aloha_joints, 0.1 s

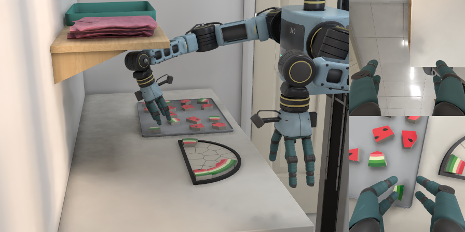R joints 77 29 -86 66 -91 101 116, 502 -199 65, -34 -7 -94, -20 98 0, 36, tips 19 -26 131, 19 26 131, -19 26 131, -19 -26 131. L joints 108 117 -100 124 -93 99 -82, 282 480 162, 0 0 -100, 0 -100 0, 112, tips 19 66 131, 19 -66 131, -19 -66 131, -19 66 131. Torso joints 631. Base. Camera 637 1388 602, -11 -94 -32, -99 12 -2
[1.884, 2.036, -1.746, 2.170, -1.625, 1.736, -1.429, 1.00, 0.019, 0.066, 0.131, 0.019, -0.066, 0.131, -0.019, -0.066, 0.131, -0.019, 0.066, 0.131, 1.340, 0.504, -1.497, 1.147, -1.587, 1.769, 2.019, 0.32, 0.019, -0.026, 0.131, 0.019, 0.026, 0.131, -0.019, 0.026, 0.131, -0.019, -0.026, 0.131, 0.631, 0.000, 0.000, 0.000]

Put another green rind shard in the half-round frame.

[1.883, 2.035, -1.746, 2.168, -1.626, 1.735, -1.430, 1.00, 0.019, 0.066, 0.131, 0.019, -0.066, 0.131, -0.019, -0.066, 0.131, -0.019, 0.066, 0.131, 1.317, 0.529, -1.472, 1.070, -1.561, 1.736, 2.135, 0.33, 0.019, -0.026, 0.131, 0.019, 0.027, 0.131, -0.019, 0.026, 0.131, -0.019, -0.026, 0.131, 0.631, 0.000, 0.000, 0.000]
